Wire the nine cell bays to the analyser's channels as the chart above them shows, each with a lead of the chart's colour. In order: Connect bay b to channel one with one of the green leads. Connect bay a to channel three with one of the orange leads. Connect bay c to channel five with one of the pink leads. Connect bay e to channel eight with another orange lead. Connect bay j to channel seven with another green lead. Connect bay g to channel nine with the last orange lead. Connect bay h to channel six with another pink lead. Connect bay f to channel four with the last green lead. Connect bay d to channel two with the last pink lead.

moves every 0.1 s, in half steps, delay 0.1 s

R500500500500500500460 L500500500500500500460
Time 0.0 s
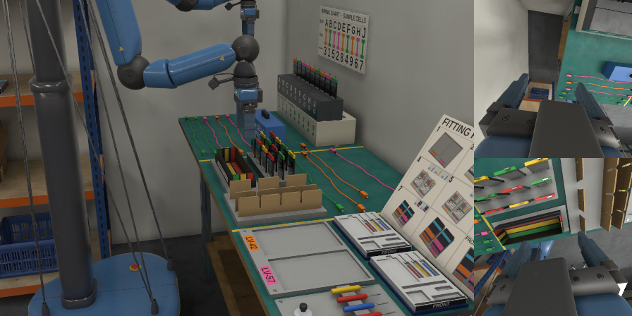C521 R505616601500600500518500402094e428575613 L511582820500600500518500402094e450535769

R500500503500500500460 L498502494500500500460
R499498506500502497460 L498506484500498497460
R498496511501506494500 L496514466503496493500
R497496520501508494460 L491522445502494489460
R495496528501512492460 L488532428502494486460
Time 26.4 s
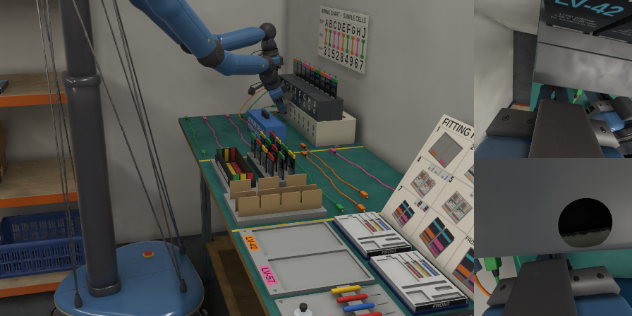C521 R546648771534587534522528407012e477575692 L540628796517598504523500403012e455576766

hold
R499500498500500500512 L500498500500500500512
hold
R498500497
hold
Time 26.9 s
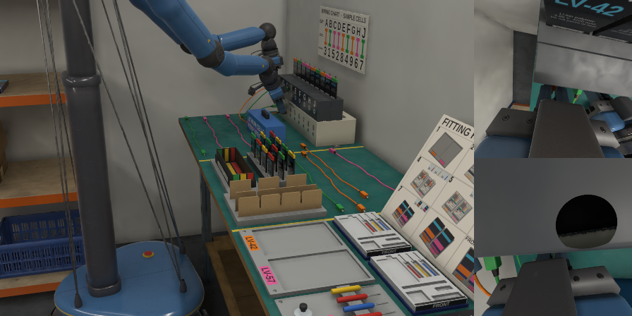C521 R546648771534587535522528407014e477575692 L540628796517598504523500403012e455576766

hold
hold
R498494497499502498500 L497494500500498500500
R493486490499508498500 L494482499500494500500
R483468483500514500500 L487472495500488500500
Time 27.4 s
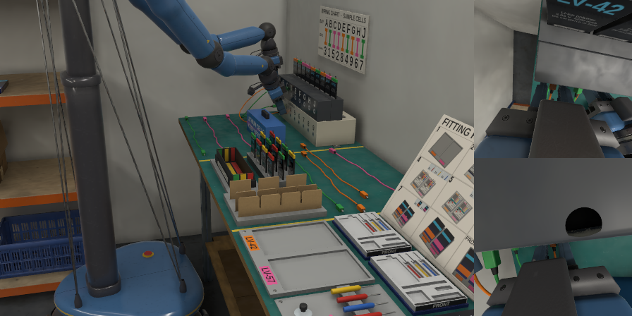C521 R546648771535587534521528406024e476576691 L540628796517598504523500403024e455576766

R472448468500522500500 L475464493500478500500
R462438453500530500500 L465470493500470500500
R453440440499534498500 L463486492499466498500
R446452430499536498500 L460502492497466500500
R442468421498538501500 L458508493497464500500
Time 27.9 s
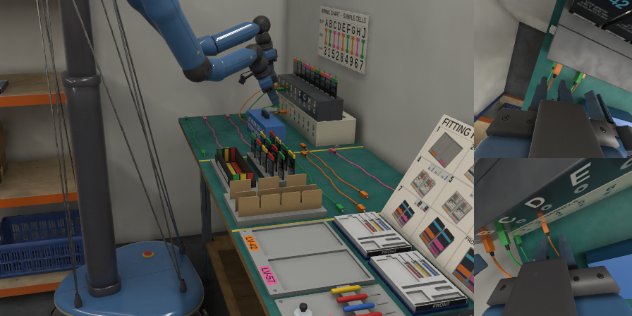C521 R537634760542587525500528404024e465587682 L533621795517598507544499410024e450581764

R440478415497538502500 L458510493499464498500
R440480412498538501500 L459512490499464498500
R443484413498538501500 L459512490499464498500
R450490415496536501500 L459514490499464498500
R458498420496536501500 L459518490499464498500
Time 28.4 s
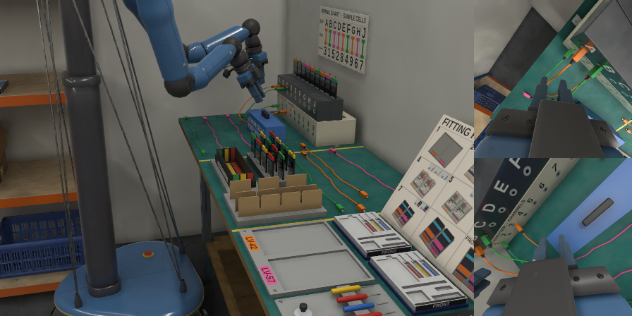C521 R521627738547588508466527410024e451595667 L521624793515598511572497431024e440588760

R466504421497538502500 L459520490499464498500
R475510422497538502500 L459520490498464497500
R480514423497538500500 L459522490498464497500
R486518424497538500500 L459524490497464500500
R491520428497538502500 L459524490499464498500
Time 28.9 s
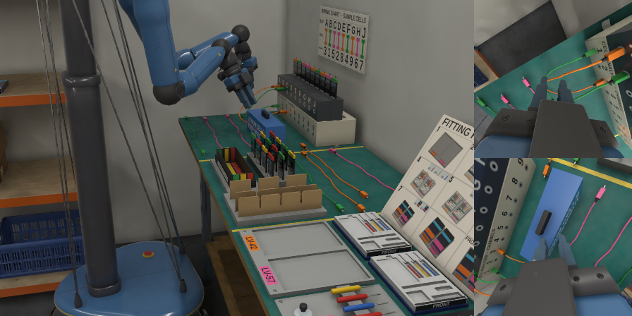C521 R512628716547588490437525426024e444598657 L510629790513598514592494460024e429593756

R495524430497538502500 L459526490499464498500
R498526431498536501500 L459528490499464498500
R500528431498536501500 L459528487499464498500
R503530432497536502500 L459528487499464498500
R507530437497536502500 L460528489500466497500
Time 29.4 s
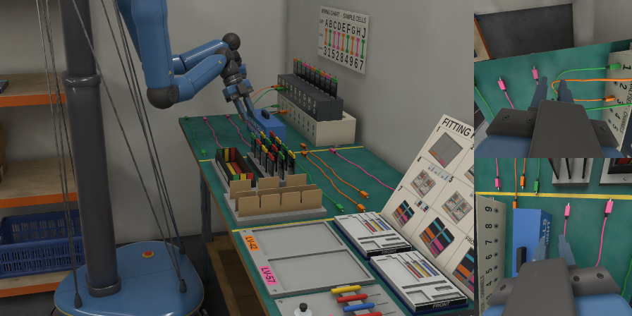C521 R511635696538588473415523453024e441599650 L498637787509598517599492494024e419597752

R507530441498532501500 L463526489500468497500
R505524452497526500500 L470522492499474498500
R502516469497516500500 L481514494499484498500
R502508486500508500500 L490508497500492500500
R501502494500504500500 L497502500
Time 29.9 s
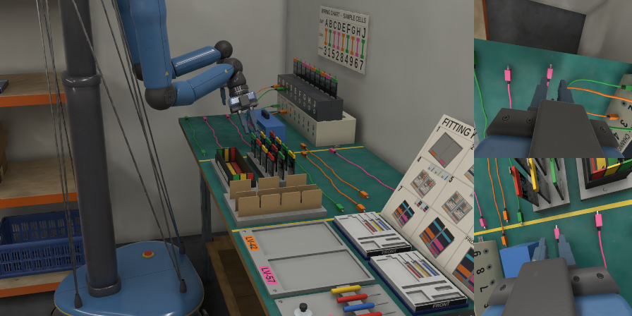C521 R512642682529588462405521477024e440600648 L489643785507598519597490521024e411599749

hold
hold
R502512499 L500512500
R503528498 L500528500
R504546495 L500548500500498500500
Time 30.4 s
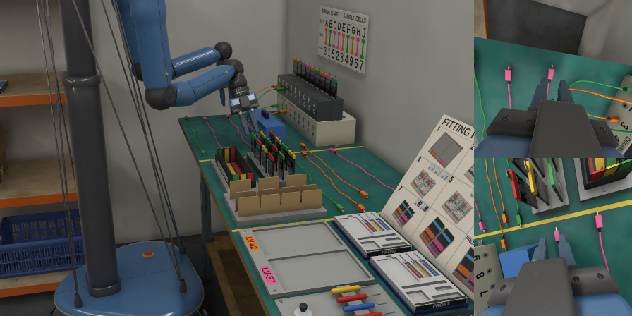C521 R513644681528588462405521478024e440600648 L489644785506598519597490522024e410599749

R504556492 L501560502
R504548495 L500550503
R503532498 L500532503
R502516499 L500516500
R499504498
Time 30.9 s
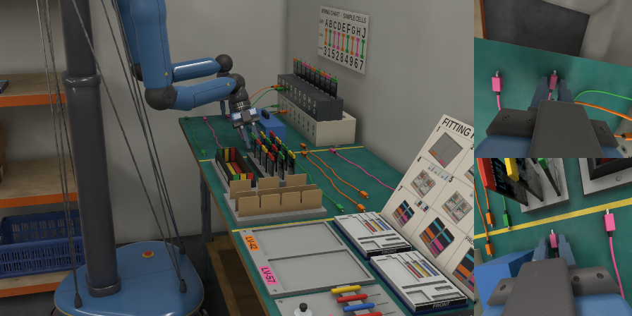C521 R514656680528588461405521478024e440600647 L489657785506598519597490523024e410599749

hold
R499502498500500500477 L500500500500500500476
hold
hold
hold
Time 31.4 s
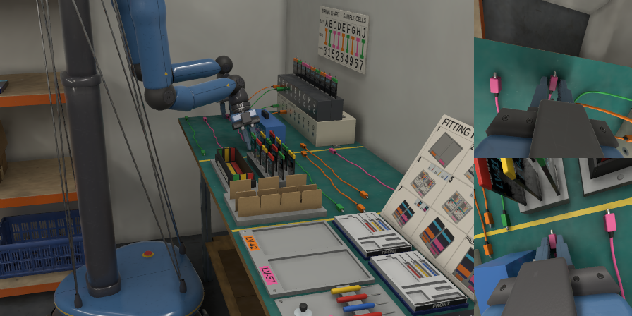C521 R514657680528588461405521478012e440600647 L489658785506598519597490523019e410599749

hold
hold
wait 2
R501488504500496500500 L500488497500504500500
R498474511500490500500 L503476493500512500500
R493456522500480500500 L506460491500520500500
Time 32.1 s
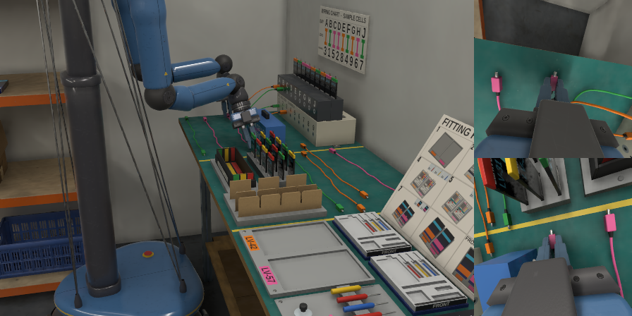C521 R514655681529588462405521476012e439600647 L489656785506598519597490520012e410599749

R494438533502472499500 L511450492498528501500
R495430545502466499500 L519448499500534503500
R496430557502464499500 L523452508500536503500
R500430562502462499500 L526456513500536503500
R501430563503462500500 L529460516500536503500
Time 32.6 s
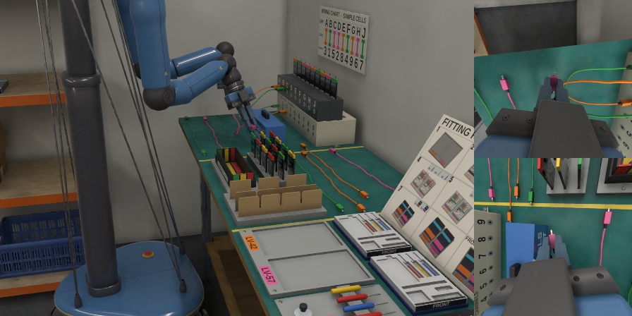C521 R512637692540588474417523450012e439600647 L494643784510598516599491491012e412598750

R501432563503464500500 L532460517500538503500
R503434564502464499500 L529460516500538503500
R507440566500462500500 L528460515500536503500
R513444567498462504500 L530462515501536502500
R522454570496464505500 L532464514501538502500
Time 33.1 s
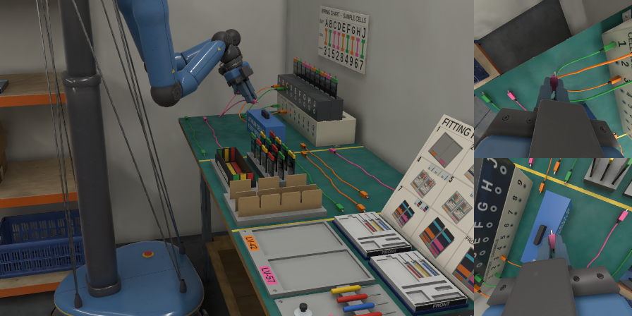C521 R514619710546588490440523423012e444599654 L502632789513599512590494456012e422596754

R532464573495464506500 L533466509501538502500
R544478576490464507500 L535468505501536502500
R556490576487466506500 L537470501501536504500
R564500577486468508500 L540472494501538504500
R566510573485468506500 L542476487501538502500
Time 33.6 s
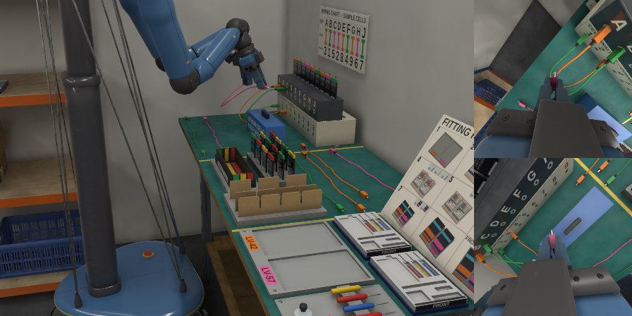C521 R526613731542591497468512406012e456593672 L512623790514599508568496427012e432592758

R559526559488466504500 L548484474501536502500
R546542541491464501500 L554492459502536503500
R533556523494464499500 L563500443502536503500
R527566510497464500500 L569510434501536502500
R522568504500466500500 L570524440501532502500
